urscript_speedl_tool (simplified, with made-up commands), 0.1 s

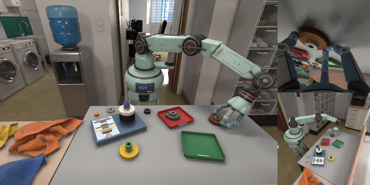R 411 460 556, -49 87 -5, 9 0 -100, 50, tips 0 -77 146, 8 9 145, -5 9 144. Base. Camera 480, 0 46 89, 100 0 0

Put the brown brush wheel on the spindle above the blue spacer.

speedl(in_tool([-0.070, 0.002, -0.090, 0.00, 0.00, 0.00]), a=5)
rq_move(192)
set_thumb([0.000, 0.000, 0.000])
set_index([0.000, 0.000, 0.000])
set_middle([0.000, 0.000, 0.000])
set_base([0.000, 0.000, 0.00])
